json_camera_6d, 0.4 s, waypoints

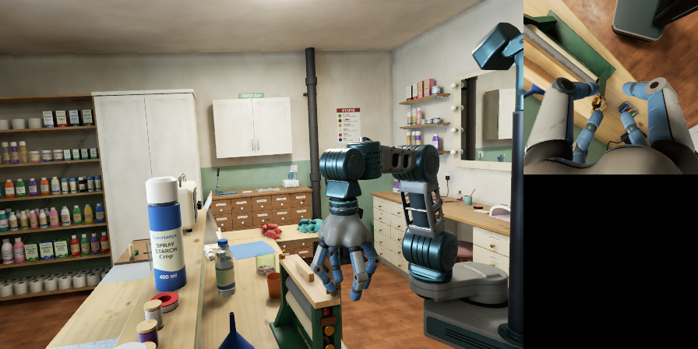R 185 238 655, 7 99 10, 17 9 -98, 60, tips 0 -39 157, 40 0 158, 0 40 158, -33 0 156. Base. Camera 564, -6 -99 -10
{"arm": {"position": [0.185, 0.238, 0.655], "rotation": [0.983, -0.082, 0.162, 0.170, 0.093, -0.981], "gripper": 0.060, "thumb": [0.000, -0.039, 0.157], "index": [0.040, 0.000, 0.158], "middle": [0.000, 0.040, 0.158], "ring": [-0.033, 0.000, 0.156]}, "base": [0.000, 0.000, 0.000]}

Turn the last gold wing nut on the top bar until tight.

{"arm": {"position": [0.195, 0.235, 0.692], "rotation": [0.987, -0.071, 0.144, 0.150, 0.092, -0.984], "gripper": 0.060, "thumb": [0.000, -0.039, 0.157], "index": [0.040, 0.000, 0.158], "middle": [0.000, 0.040, 0.158], "ring": [-0.042, 0.000, 0.158]}, "base": [0.000, 0.000, 0.000]}
